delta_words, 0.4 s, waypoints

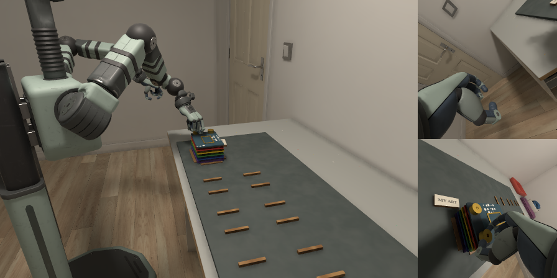R -58 387 973, 1 100 0, 70 0 -72, 11, tips 14 23 91, 15 55 92, 5 38 53, -9 36 46. L -282 334 1308, 1 100 0, -89 1 -46, 15, tips 14 -20 91, 14 -59 92, 5 -36 62, -8 -34 55. Base. Camera 469, -1 39 92, 100 2 0

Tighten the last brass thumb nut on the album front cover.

R away 1 cw 16 open 3t500498500i500501500m500500500r500500500 L right 0t500500500m500500500r500500499 B500500500
